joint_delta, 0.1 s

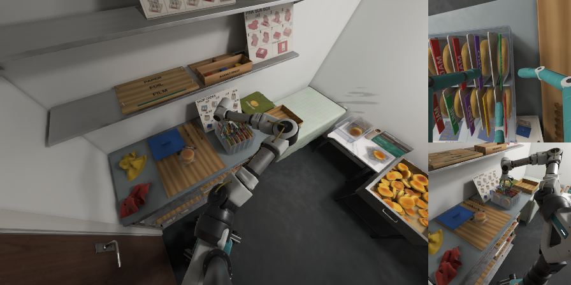R joints 53 127 -68 114 100 -77 -22, 165 -722 185, -9 -10 -99, 97 22 -11, 69, tips 0 -41 200, 35 21 200, -35 20 200. Torso joints 390. Base. Head -68 56. Camera 14 -78 1053, 21 -51 -84, -93 -37 0

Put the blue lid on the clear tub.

R499459539521523495714501t500500500i499499500m500500500 T501 B500500500 E501500
